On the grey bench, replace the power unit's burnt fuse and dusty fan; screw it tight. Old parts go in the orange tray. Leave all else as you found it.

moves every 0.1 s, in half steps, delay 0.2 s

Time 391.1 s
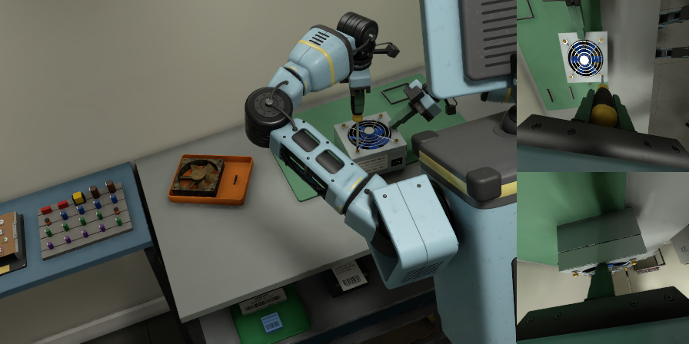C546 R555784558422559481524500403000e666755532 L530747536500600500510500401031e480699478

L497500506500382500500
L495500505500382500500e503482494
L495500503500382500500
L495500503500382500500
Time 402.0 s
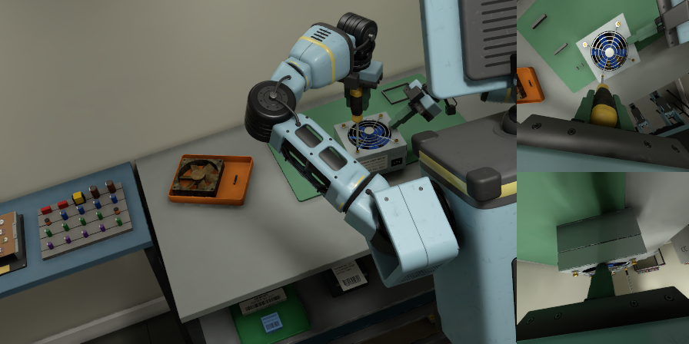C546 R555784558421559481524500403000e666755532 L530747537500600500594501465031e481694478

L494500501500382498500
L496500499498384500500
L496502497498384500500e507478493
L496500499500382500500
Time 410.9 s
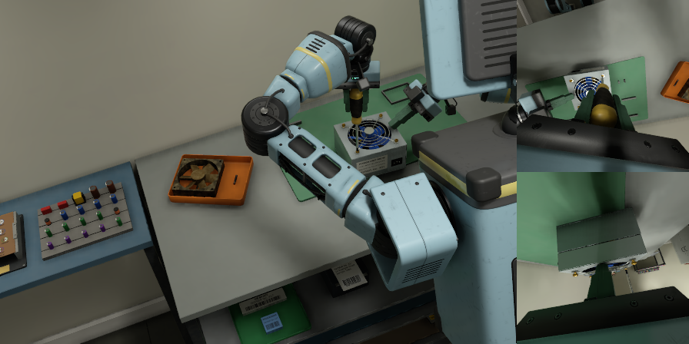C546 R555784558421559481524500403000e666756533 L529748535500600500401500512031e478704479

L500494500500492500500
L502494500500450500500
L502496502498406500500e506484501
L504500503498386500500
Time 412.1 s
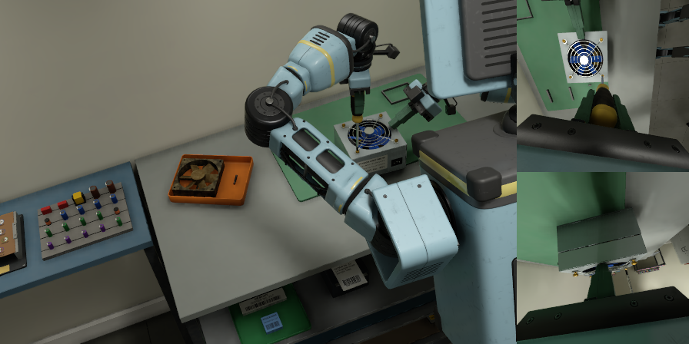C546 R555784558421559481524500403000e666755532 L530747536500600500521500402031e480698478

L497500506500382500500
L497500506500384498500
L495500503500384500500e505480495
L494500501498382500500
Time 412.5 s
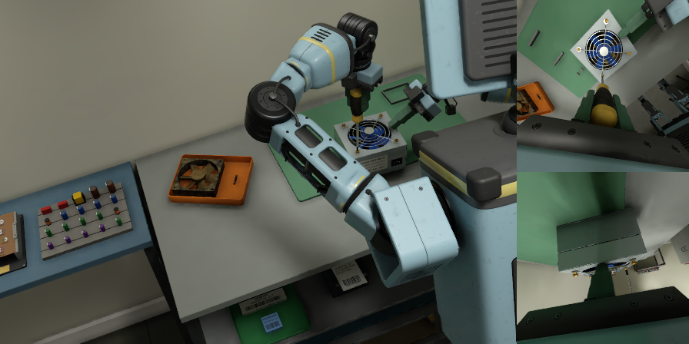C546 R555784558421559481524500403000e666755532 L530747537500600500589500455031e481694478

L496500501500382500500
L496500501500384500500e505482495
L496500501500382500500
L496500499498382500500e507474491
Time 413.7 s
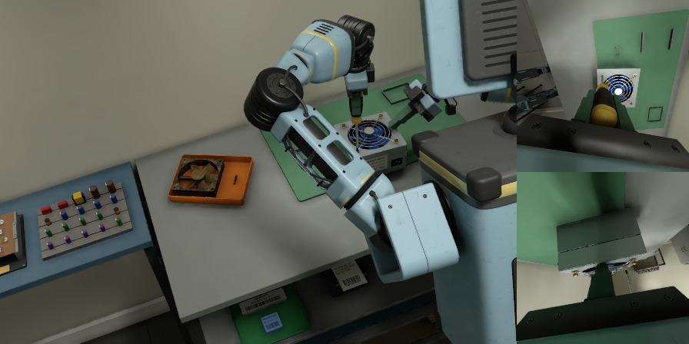C546 R555784558421559481524500403000e666755532 L528748536500600501510500600031e483685474

L501506504498606500500
L501506504500608500500
L501506504500606500500
L502506502500606500500
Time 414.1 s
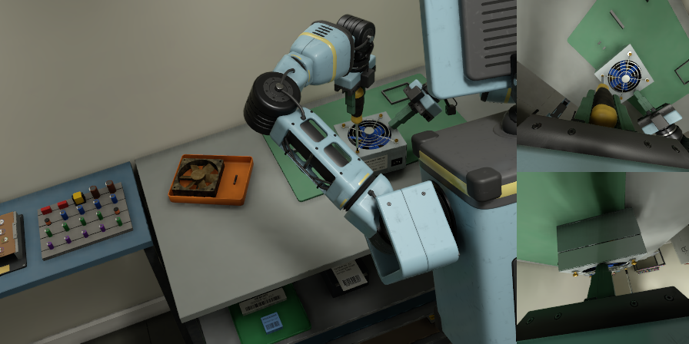C546 R555784558421559481524500403000e666755532 L529748537500600500569500572031e483687475

L502504502500606500500e495518505
L502504502500606500500
L502506500500606500500e497512504
L502506500500608500500
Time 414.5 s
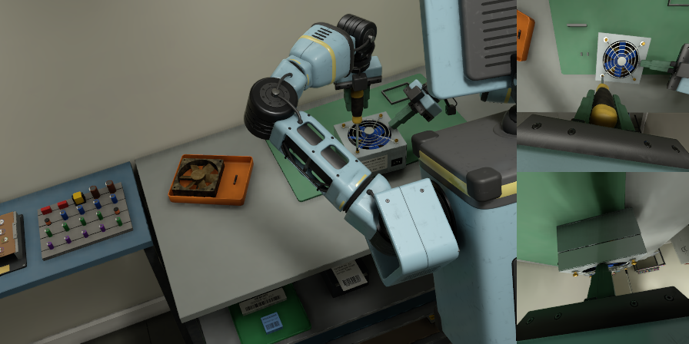C546 R555784558421559481524500403000e666755532 L530748537500600500600500493031e481693477

L502506500500598500500
L500506500498562500500
hold
L498504502500506500500
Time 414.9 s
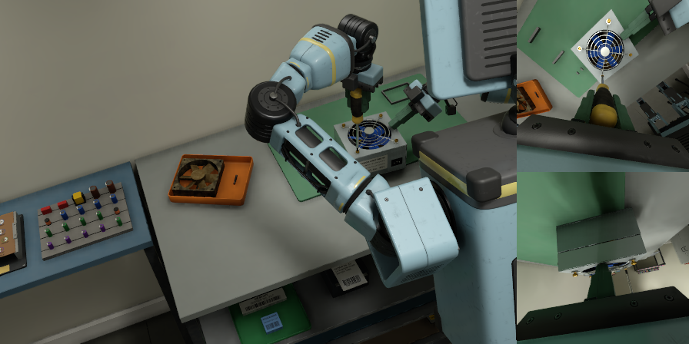C546 R555784558421559481524500403000e666756533 L530748537500600500575500434031e481695478

L498504502500502500500
hold
hold
L500506500500546500500
L500506498500592500500
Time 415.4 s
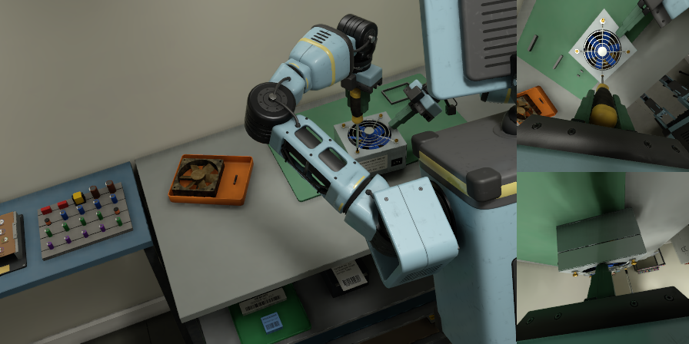C546 R555784558421559481524500403000e666756533 L530748537500600500573500432031e481695478

L500506498500608500500e496512501
L500506498500608500500
L498506498500610500500
L498506498500612500500
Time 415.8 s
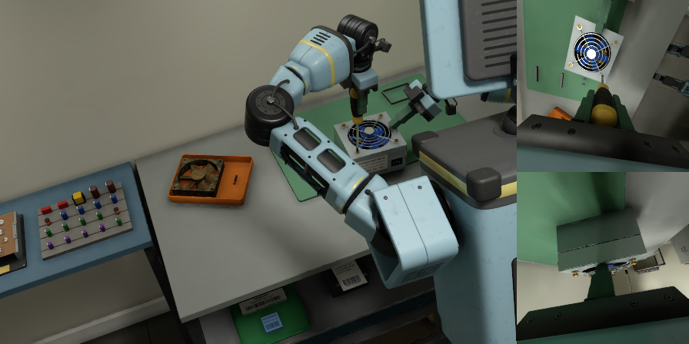C546 R555784558422559481524500403000e666756532 L530748536500600500529500404031e480697478

L496504497500612500500e496514501
L496504499500602500500
L498504500498566500500
hold
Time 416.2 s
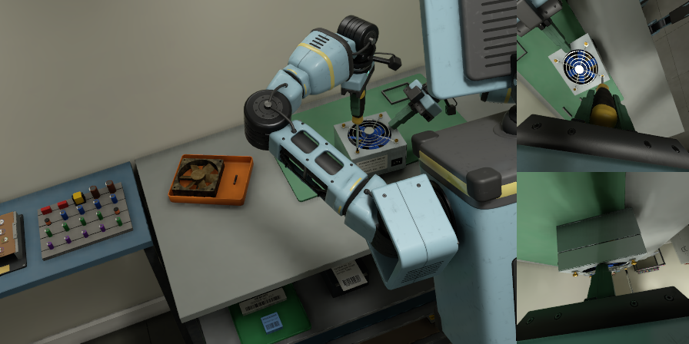C546 R555784558421559481524500403000e666756532 L530748535500600501449500414031e479700478

hold
hold
L498500500
L500494500500492500500
L500494502498454500500
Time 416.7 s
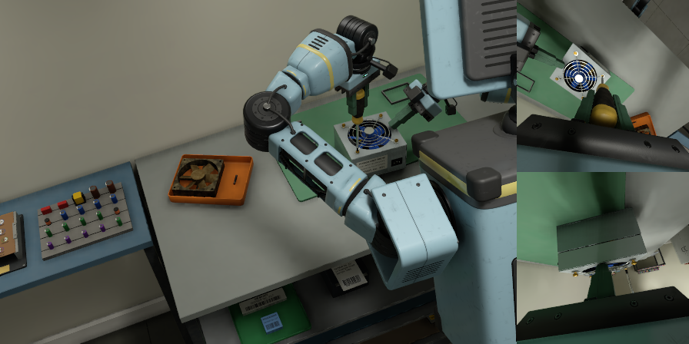C546 R555784558421559481524500403000e666756532 L530748535500600500427500432031e479702478

L501496504498414500500e506484501
L501500506500394500500
L501500506500392500500
L501500504500392500500e506484499
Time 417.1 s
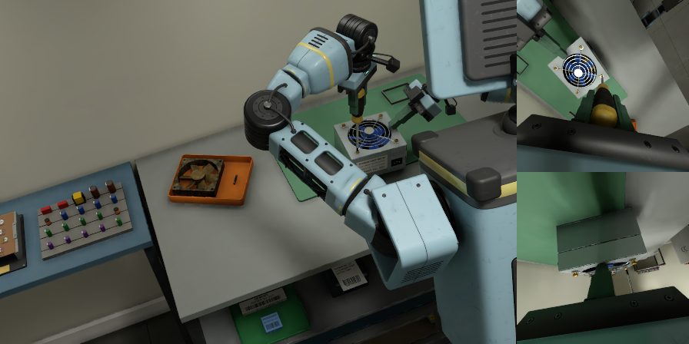C546 R555784558421559481524500403000e666756532 L530748535500600500453500411031e479700478

L499500504500390500500
L499500506500390500500
L497500506500392500500e507480497
L497500504500392500500
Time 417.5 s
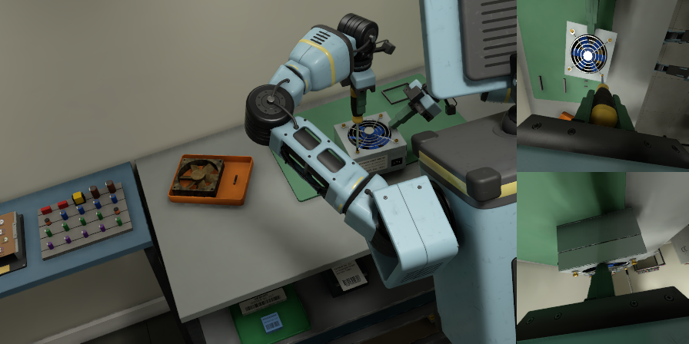C546 R555784558422559481524500403000e666756532 L530747536500600500543500410031e481696478

L497498504500390500500
L495500503500392498500
L495500503500390500500
L496500501500390500500e507478495
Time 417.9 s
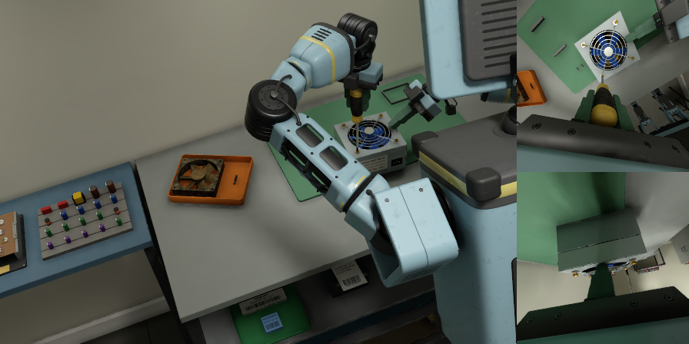C546 R555784558421559481524500403000e666756533 L530747537500600500595500469031e481693477

L496500501500390500500
L496500499500390500500
L496502499498398500500
L498506500498438500500
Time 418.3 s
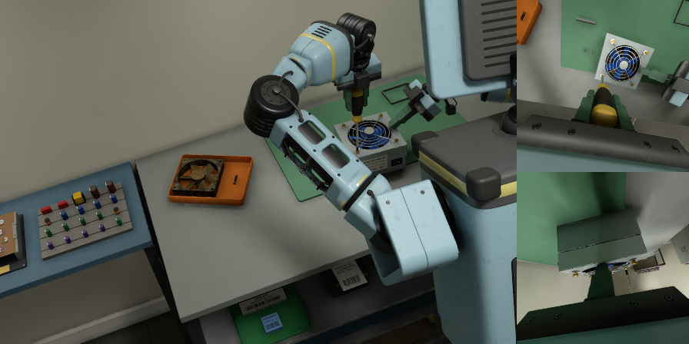C546 R555784558422559481524500403000e666756533 L529747537500600500592500540031e482689476

L500508502500486500500
L500508502500542500500e498506502
L502506502500586500500e499510506
L502506502500606500500
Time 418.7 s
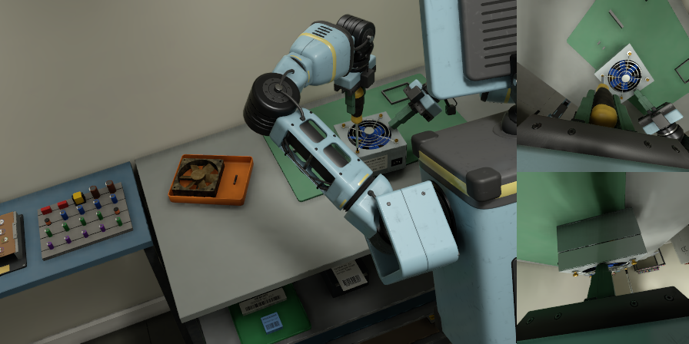C546 R555784558421559481524500403000e666756532 L529748537500600500566500575031e482688476

L502504502498610500500
L502504502498610500500
L502506500500610500500e497516506
L502506498500612500500
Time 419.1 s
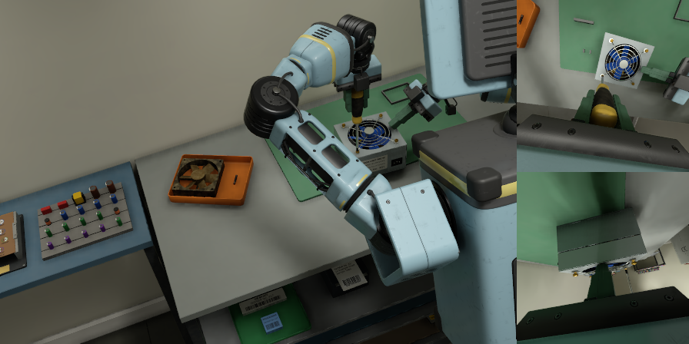C546 R555784558421559481524500403000e666755532 L529748537500600500600500507031e482692477

L502506498500604500500
L502504500498566500500
L500504502498524500500
hold
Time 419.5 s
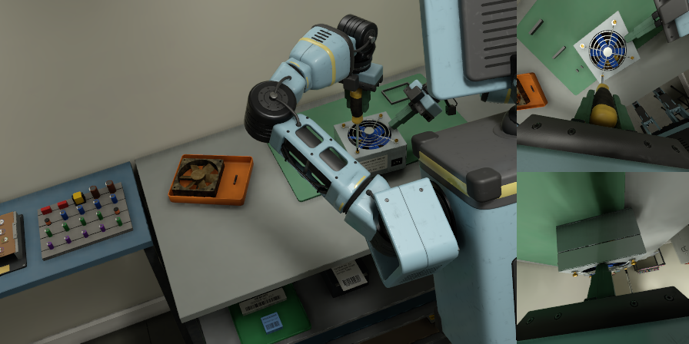C546 R555784558421559481524500403000e666756533 L530748537500600501581501441031e481695477

hold
L500506500500546500500
L500506498500592500500e496512501
L500506498500610500500
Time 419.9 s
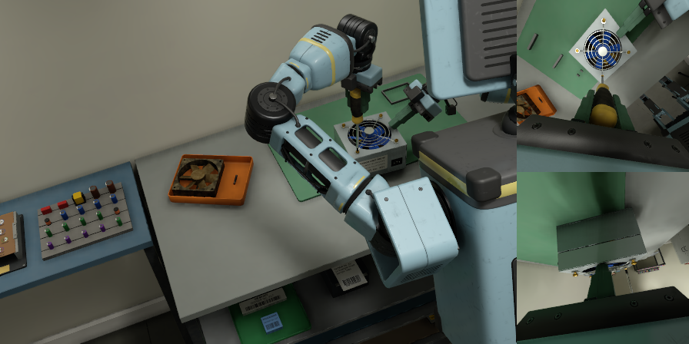C546 R555784558421559481524500403000e666756533 L530748537500600500571500430031e481696478

L500504498500610500500
L498504498500610500500e496512501
L498506498500610500500
L498504498500610500500
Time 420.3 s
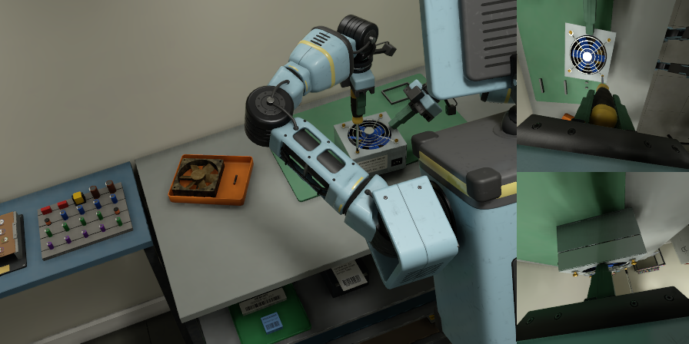C546 R555784558421559481524500403000e666756532 L530748536500600500499500400031e480699478

L496504497500602500500
L498504500498566500500
L498504502498526500500
hold
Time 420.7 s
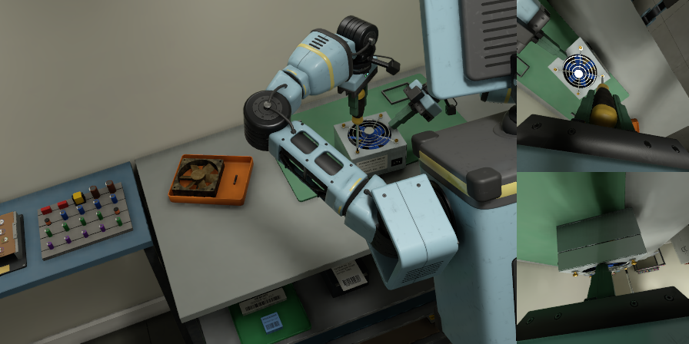C546 R555784558421559481524500403000e666756532 L530748535500600501436500423031e479701478

hold
L498504500500548500500e500500500
L496504499500598500500
L496504499500616500500
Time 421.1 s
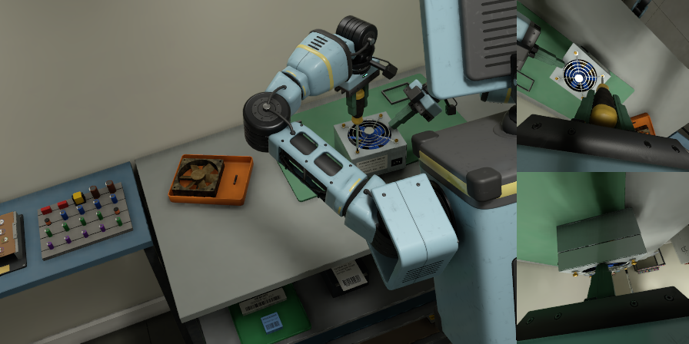C546 R555784558421559481524500403000e666756532 L530748535500600500428500431031e479702478

L496504501500610502500
L498504502500570502500
L498504502498528500500
Le498498498
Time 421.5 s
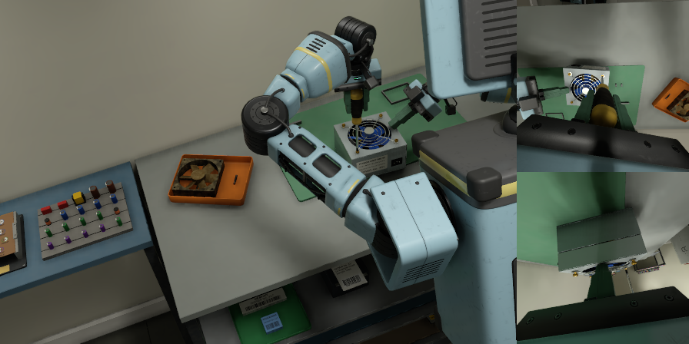C546 R555784558421559481524500403000e666755532 L529748535500600501400500506031e478705479

hold
hold
hold
L500500500
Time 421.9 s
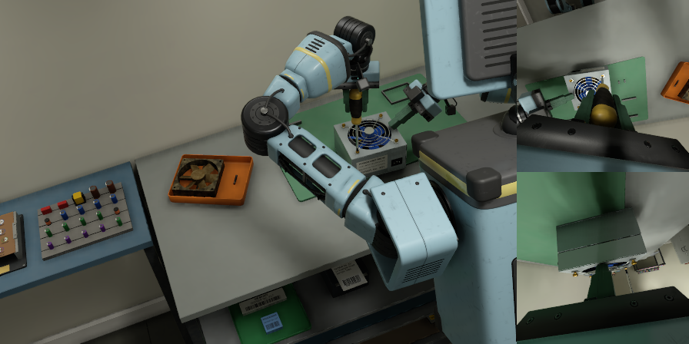C546 R555784558421559481524500403000e666756532 L529748535500600500401500512031e478704478

L500494500498492502500
L502494500498454502500
L504496501498414500500
L504498503500394500500e503482496
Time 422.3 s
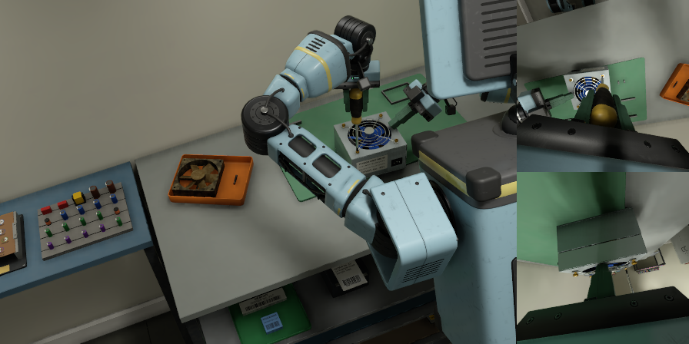C546 R555784558421559481524500403000e666756532 L529748535500600500400500498031e478703479

L503500505500390500500
L503500505500390500500
L501500504500390500500
L501498504500390498500e502486498
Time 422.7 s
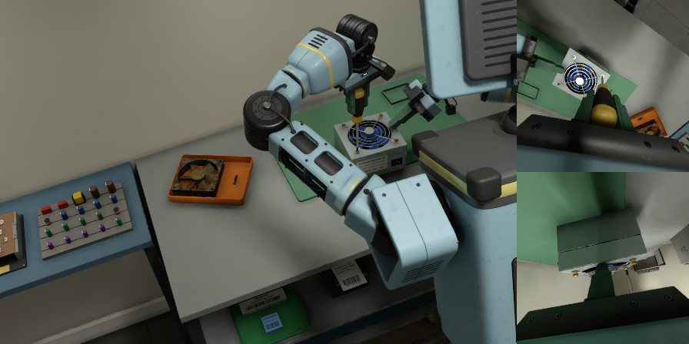C546 R555784558422559481524500403000e666755532 L530748535500600500425499434031e479701478

L501500504500390498500
L501500506500390500500
L499500506500392500500e506484499
L499502506500392500500
